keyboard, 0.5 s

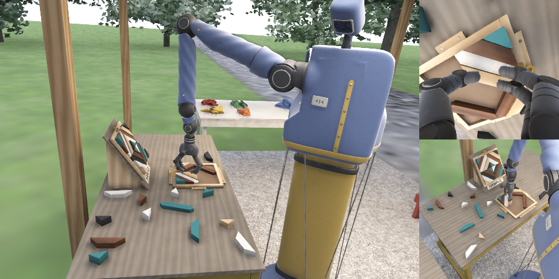R -74 759 1481, -1 100 -2, -92 0 39, 32, tips 0 -28 158, 15 27 160, -15 26 160. Base. Camera 1659, 2 35 94, 100 -6 0

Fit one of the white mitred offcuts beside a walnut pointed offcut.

> d62 s123 i1 q12 x1
